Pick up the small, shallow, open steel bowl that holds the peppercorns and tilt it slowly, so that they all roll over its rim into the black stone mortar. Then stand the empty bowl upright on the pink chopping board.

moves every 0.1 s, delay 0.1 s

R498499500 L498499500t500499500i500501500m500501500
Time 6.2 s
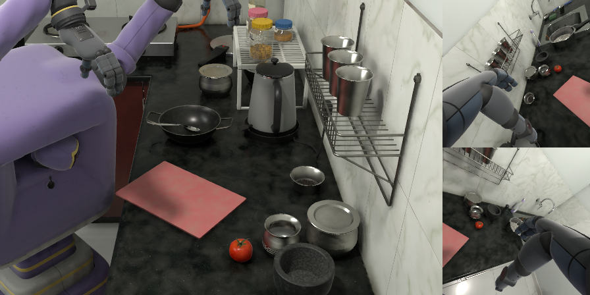C532 R441611499501600500572499430083t517489604i526592607m507592607e378601464 L501606580499600500428499569083t517511604i526408607m507408607e461614645

L500501499t500489501i500512500m500512500
L502506497
L508514493499499499500t500485501i500512500m500512500
L514523489499499498500t500495500
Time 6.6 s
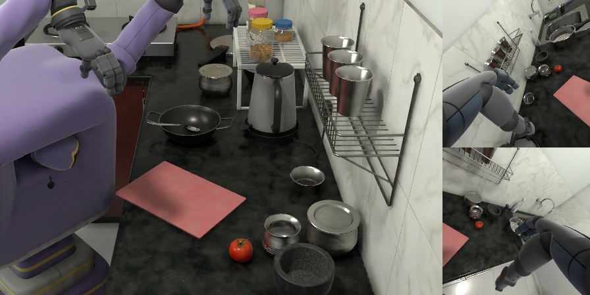C532 R440611499500600500572500430083t517489604i526592607m507592607e378601464 L503610579499600499427500569065t517500605i526420607m507420607e463616645

L518531486499499498500t500490501i500506500
L521536483498498498500t500496500i500505500m500505500
L523539482498498497500t500497500i500501500m500501500
L524540481498498497500t500487499i500509499m500505500
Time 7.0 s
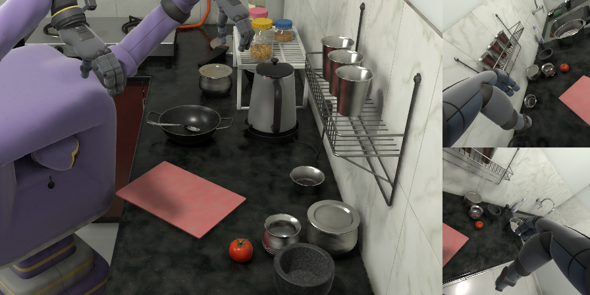C532 R441611499500600500572500430083t517489604i526592607m507592607e378601464 L512623573502600498426503567052t517493606i526425607m507425607e468622645

L523540482498498498500t500499500i500501500m500501500
L523540482498498498500t500491499i500509499m500505499
L523539482498498497500t500506500i500499500m500499500
L524539481499498497500i500499500m500499500
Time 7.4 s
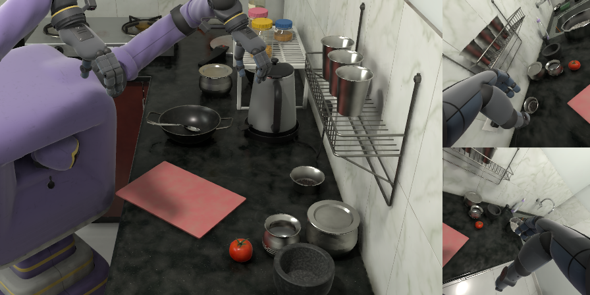C532 R441611499500600500572500430083t517489604i526592607m507592607e378601464 L523642565505600495424507565042t517486606i526429606m507429606e473630644

L523540482498498498500
L523540483498498497500
L522540487497497496500
L521541492496496495500
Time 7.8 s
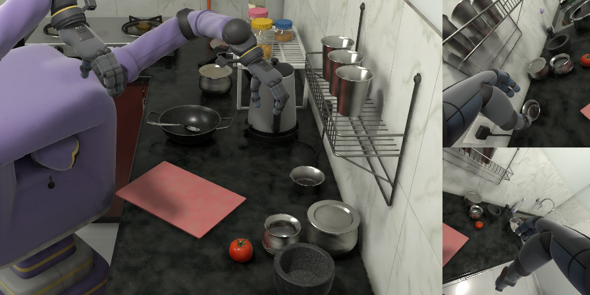C532 R441611499500600500572500430083t517489604i526592607m507592607e378601464 L535663557510599493422512561050t517492606i526427606m507427606e478633640

L519543499495494494500
L517544507495493492500
L514541511494493492500
L511537511494493492500e497567506
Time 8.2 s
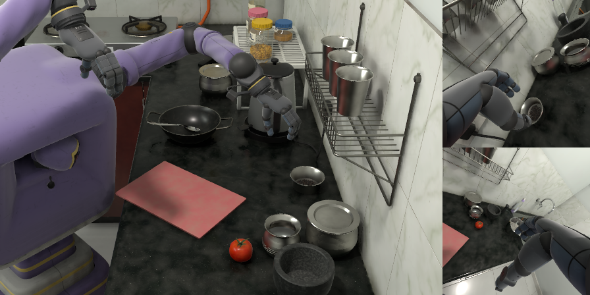C532 R441611499500600500572500430083t517489604i526592607m507592607e378601464 L544682558521597487418525552050t517492606i526427606m507427606e479651643

L508528509496494493500e495550502
L504518507498496496500e495529501
L501508504499498498500e497514500
Le499504500
